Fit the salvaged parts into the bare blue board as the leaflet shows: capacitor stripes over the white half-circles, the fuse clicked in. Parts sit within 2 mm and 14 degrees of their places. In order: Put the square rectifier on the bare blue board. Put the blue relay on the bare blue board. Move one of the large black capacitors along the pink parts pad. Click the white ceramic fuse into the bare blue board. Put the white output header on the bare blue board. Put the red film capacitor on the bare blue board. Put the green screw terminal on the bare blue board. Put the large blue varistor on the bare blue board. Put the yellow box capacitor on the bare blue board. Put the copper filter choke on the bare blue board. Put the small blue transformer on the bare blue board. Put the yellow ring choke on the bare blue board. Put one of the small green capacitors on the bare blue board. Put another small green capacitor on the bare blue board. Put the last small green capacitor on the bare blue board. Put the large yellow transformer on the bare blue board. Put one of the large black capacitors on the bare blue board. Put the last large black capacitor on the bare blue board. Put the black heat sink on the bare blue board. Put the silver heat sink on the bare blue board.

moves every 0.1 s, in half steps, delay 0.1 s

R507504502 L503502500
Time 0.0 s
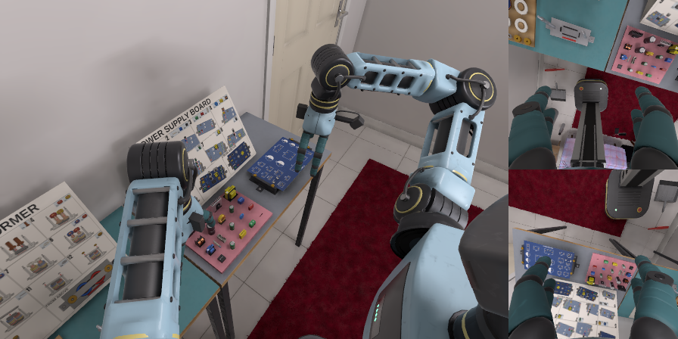C547 R538619378500600500464500407112t519434631i519566631m481566631r481434631e615583382 L470623314500600500536500593112t519566631i519434631m481434631r481566631e488580241

L503502500 B503499496
B512497486
B525494473
B536492460
B544490451
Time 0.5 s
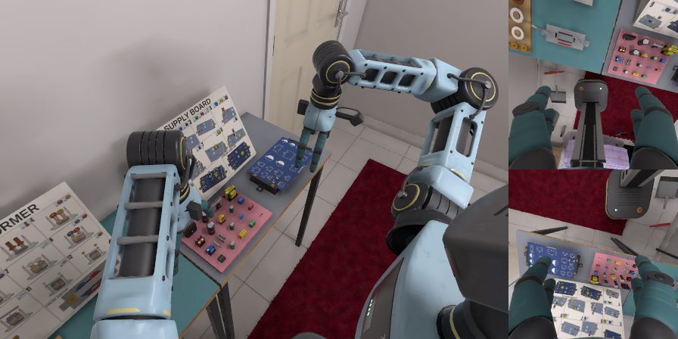C547 R539619383500600500459500409112t519434631i519566631m481566631r481434631e614583384 L468622323500600501541500591112t519566631i519434631m481434631r481566631e483580247

L494506503 B548490448
R499502499 B547491449
B543492453
B537494461
B528497471
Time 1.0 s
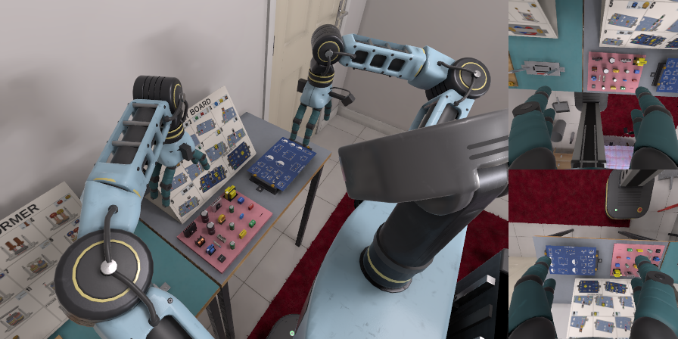C547 R541619405500600500443500418112t519434631i519566631m481566631r481434631e615581390 L460623360500600500558500582112t519566631i519434631m481434631r481566631e460580280

B516499483
hold
hold
hold
hold
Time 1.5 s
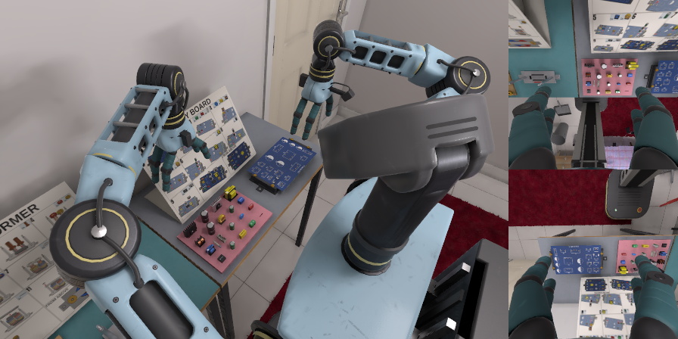C547 R542619408500600500439500420112t519434631i519566631m481566631r481434631e615581392 L459622367500600500561500579112t519566631i519434631m481434631r481566631e454580291

hold
hold
hold
hold
hold
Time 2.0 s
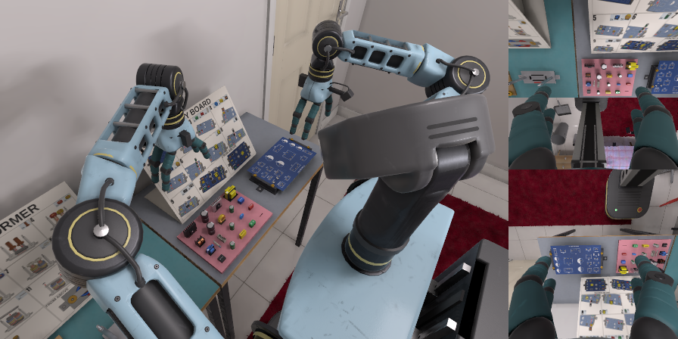C547 R542619409500600500439500420112t519434631i519566631m481566631r481434631e615581392 L459623367500600500561500579112t519566631i519434631m481434631r481566631e454580291

hold
hold
R490512487t500504500i500496500m500496500r500504500 L491502470
R481520474t500512500i500488500m500488500r500512500 L481500440
R472526463t500512500 L472500410
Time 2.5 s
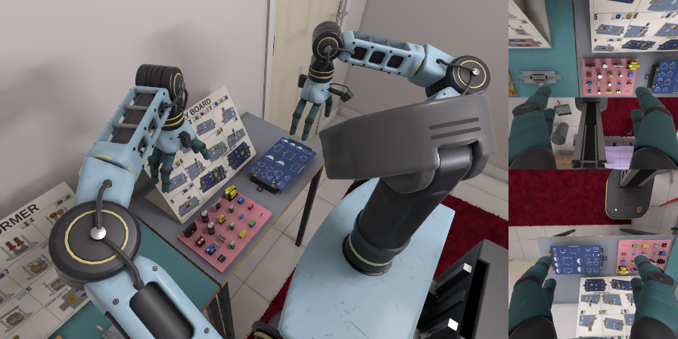C547 R541620408500600500439500420111t519437631i519564631m481564631r481436631e615581392 L458623365500600500561500579112t519566631i519434631m481434631r481566631e454580290

R470528460t500511500i500489500m500489500r500511500 L468500395
R470530460t500511500i500490500m500490500r500510500 L462502383
R471530464t500511500i500489500m500489500r500511500 L459500378
R471530464t500511500i500489500m500489500r500511500 L458502371
R471530464t500511500i500490500m500490500r500510500 L457502366e477508375
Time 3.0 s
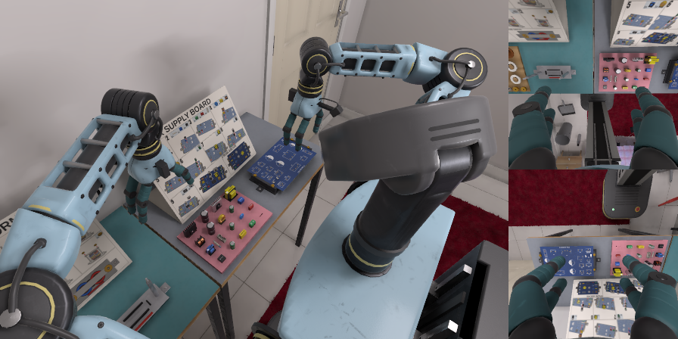C547 R535626401501600500439501421075t519456631i519547632m481547632r481453632e611577393 L451623343500600501561499579112t519566631i519434631m481434631r481566631e443580270

R471530461t500511500i500489500m500489500r500511500 L456502362
R471530461t500511500i500489500m500489500r500511500 L456500362
R469530463t500512499i500489499m500489499r500511499 L457500364
R469530463t500512499i500488499m500488499r500512499 L458500368
R469530463t500505500i500488500m500488500r500512500 L461502376
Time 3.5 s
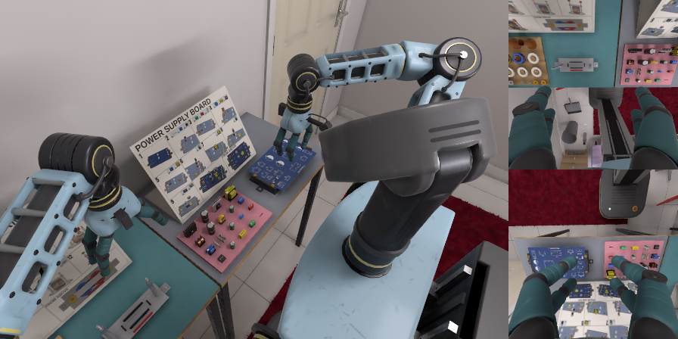C547 R528632394501600500439501421042t519473631i519531631m481531631r481469631e605572393 L441623315500600501561499579112t519566631i519434631m481434631r481566631e440584242

R471530464t500505500i500495500m500495500r500505500 L464502385
R471530464i500495500m500495500r500505500 L468502395
R474528467i500496499m500496499r500504499 L472502408e524522432
R482520476t500507498i500487497m500487497r500513497 L481502437e516514456
Rt500502499i500496499m500496499r500504499
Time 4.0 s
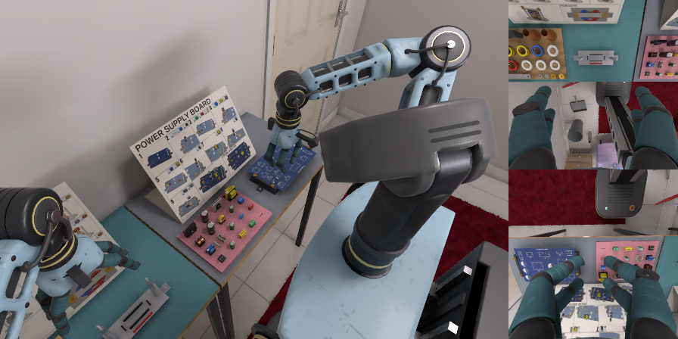C547 R522638387501600500439501420026t519479631i519522631m481522631r481478631e596566393 L434623295500600501561499579112t519566631i519434631m481434631r481566631e443592222

Rt500506498i500491497m500491497r500509497
R501504501t500497501i500504501m500504501r500496501
hold
Ri500506502m500506502r500494502
hold
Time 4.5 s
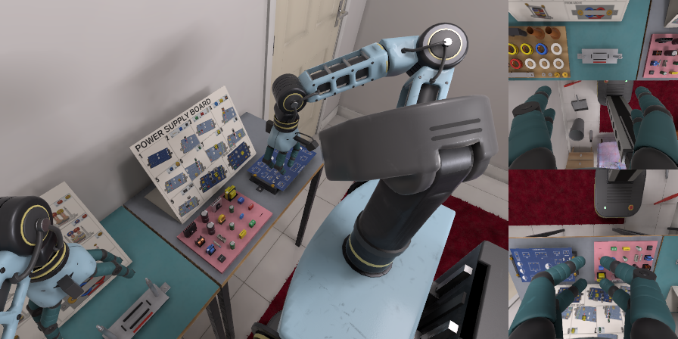C547 R521639386500600500439500420021t519481630i519518630m481518630r481482630e594565393 L433623291500600500561500579112t519566631i519434631m481434631r481566631e444593219

hold
R503502497 L503502497
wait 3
R503502500
R504500504499498501500
R505498514497496506500
R508494526496490510500
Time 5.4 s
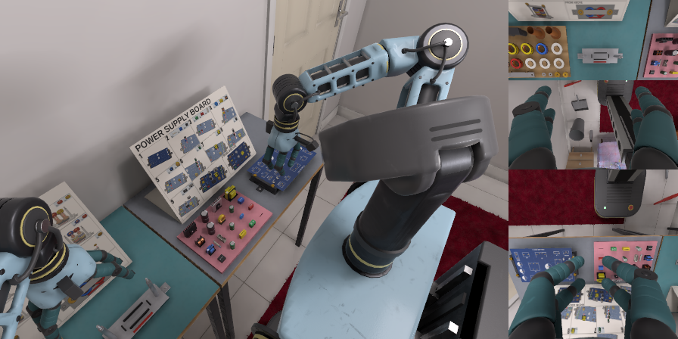C547 R521639386500600500440500420023t519480631i519520631m481520631r481480631e595565393 L433623291500600500561500579112t519566631i519434631m481434631r481566631e444593219

R512494541493484515500
R516496551490476521500e562566518
R518504555487466527500e569588519
R515514553484454532500e565610524
R505530543484442538500
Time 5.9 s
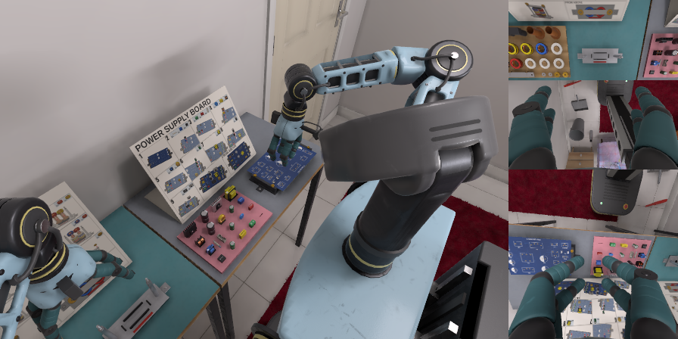C547 R523638394489599493451488414023t519480631i519520631m481520631r481480631e606577396 L433623291500600500561500579112t519566631i519434631m481434631r481566631e444593219

R491546525482428542500e531650534
R469560502487412546500e498662541
R447570474491396548500e464664543
R427578445495384549500e427666540
R414582419501372547500e389650538
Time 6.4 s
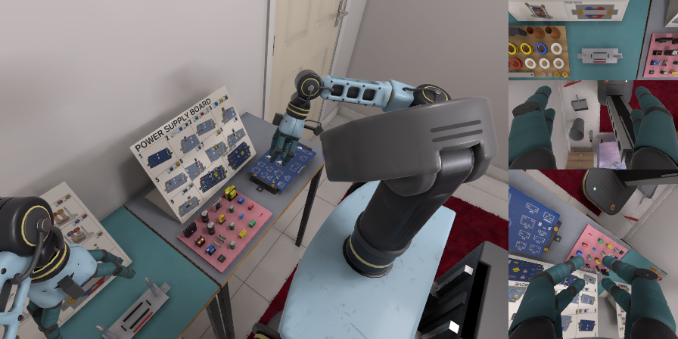C547 R519646398470590468509469405023t519480631i519520631m481520631r481480631e611608404 L433623291500600500561500579112t519566631i519434631m481434631r481566631e444593219

R410586398505364543500e362626530
R413584384511358540500e344598520 L501502496
R424580379515358536500e339570509
R437570383518364530500e340546499
R452560396518374524500e352524491
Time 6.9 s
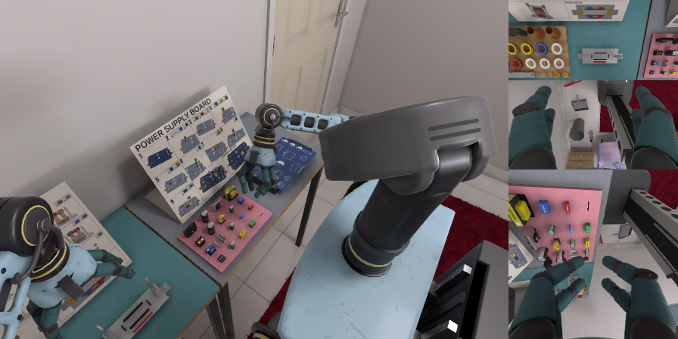C547 R502664378487583446590486458024t519480631i519520631m481520631r481480631e584634409 L433623291500600500561500579112t519566631i519434631m481434631r481566631e444593219

R465550412518388519500e373508487
R476538432517406514500e396498484
R485528450514430512500e421494485
R492518469510454507500e448494489
R497510483506476503500
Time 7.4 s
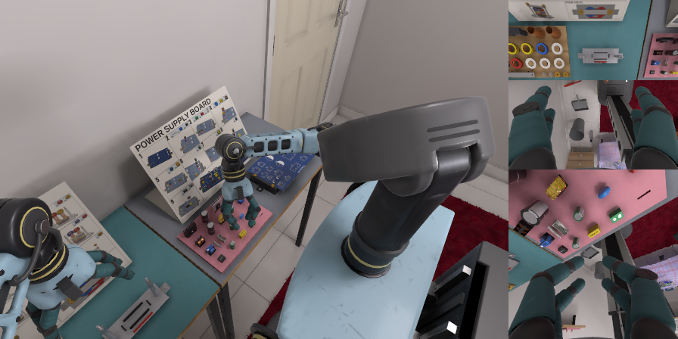C547 R494674361516589458594499534024t519480631i519520631m481520631r481480631e558637407 L433623291500600500561500579112t519566631i519434631m481434631r481566631e444593219

hold
R501502499
hold
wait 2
R495508489501492501500
R485516476501484501500
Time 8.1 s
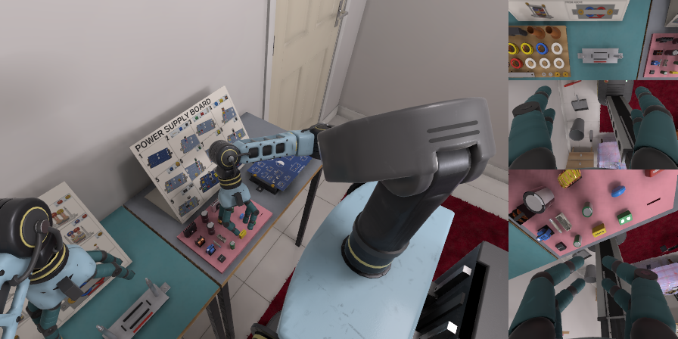C547 R494675359519590462590500544024t519480631i519520631m481520631r481480631e554637406 L433623291500600500561500579112t519566631i519434631m481434631r481566631e444594219

R474524461501472501500
R468528456499464501500
R467530451499458501500
R467532451499456501500e430492462
R468534453501458501500e430484462
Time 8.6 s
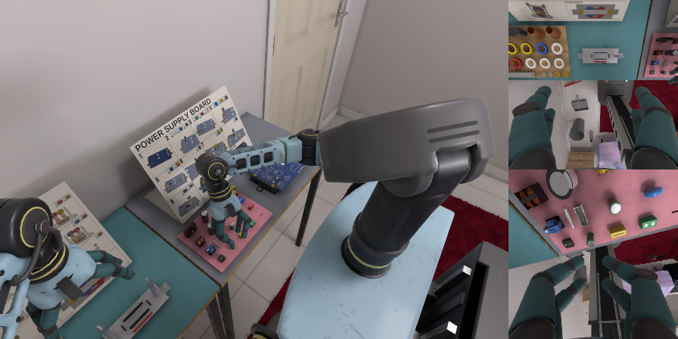C547 R488679352526590466580500560024t519480631i519520631m481520631r481480631e544639401 L433623291500600500561500579112t519566631i519434631m481434631r481566631e444594219

R470536457501462501500e437484461
R475536466500472503500
R482534476500480503500
R493524487
hold
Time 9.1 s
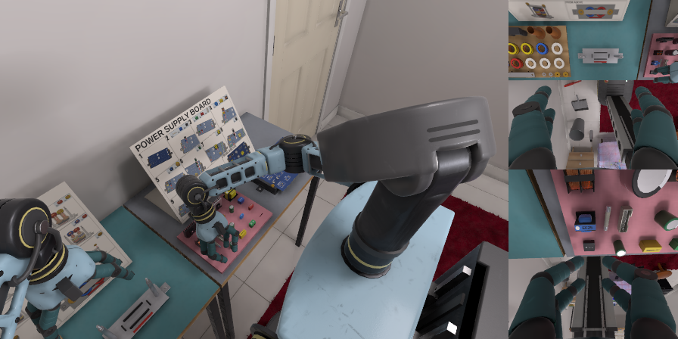C547 R482686344534590474562500579024t519480631i519520631m481520631r481480631e532638393 L433623290500600500561500579112t519566631i519434631m481434631r481566631e444593219

hold
hold
hold
R500512497
R500524497
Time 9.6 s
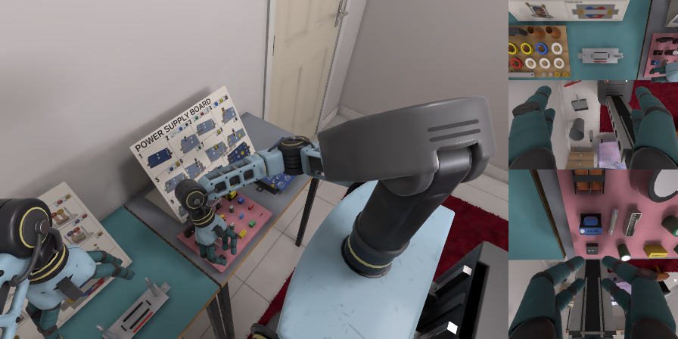C547 R482688343533591474560500580024t519480631i519520631m481520631r481480631e532638392 L433623291500600500561500579112t519566631i519434631m481434631r481566631e444593219

R500532497
R501532499
R503524500
R503518500
hold
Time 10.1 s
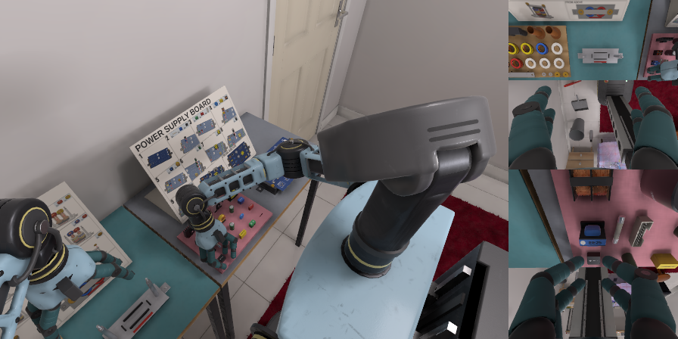C547 R481693342533591474560500580024t519480631i519520631m481520631r481480631e531640391 L433623291500600500561500579112t519566631i519434631m481434631r481566631e444593219

hold
Rt500504500i500496500m500496500r500504500
hold
Rt500504500m500496500r500504500
Rt500504500i500496500m500496500r500504500
Rt500504500i500496500m500496500r500504500
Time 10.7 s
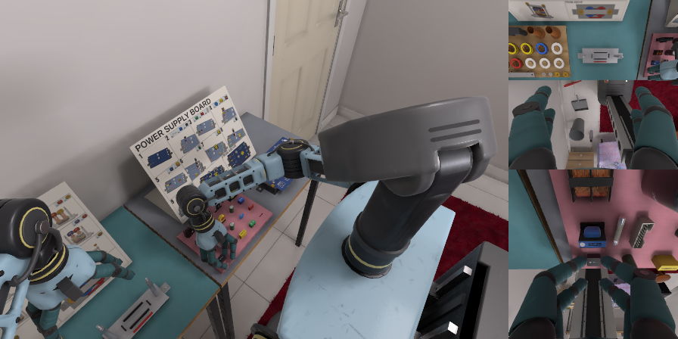C547 R481694343533591475561500580018t519484631i519518631m481517631r481483631e532640391 L433623290500600500561500579112t519566631i519434631m481434631r481566631e444593219

Rt500499500i500496500
Rt500502499i500496499m500497499r500503499
Ri500495499m500497499r500503499
Rt500504499m500497499r500503499
R501500499
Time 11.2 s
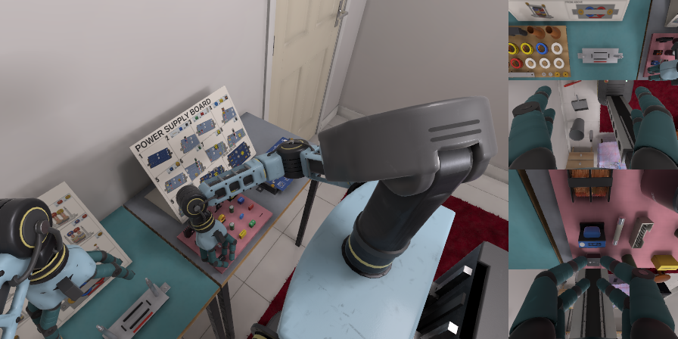C547 R481694343533591475561500580016t519485631i519517631m481512630r481488630e532640391 L433623291500600500561500579112t519566631i519434631m481434631r481566631e444593219

R503494500
R503486500i500495498
R503480500
R503484500
hold
